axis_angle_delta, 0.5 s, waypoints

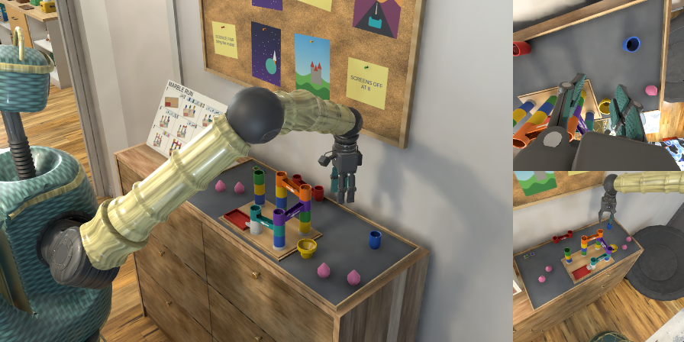R 829 -360 184, 0 0 -100, -54 -84 0, 55. Base. Camera -244 -1204 1026, 57 66 -49, 74 -67 -3

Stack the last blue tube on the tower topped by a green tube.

position: 3.9 -8.2 -7.6; rotation: 0.00 0.00 1.00 35.4
base: 0.0 0.0 0.0
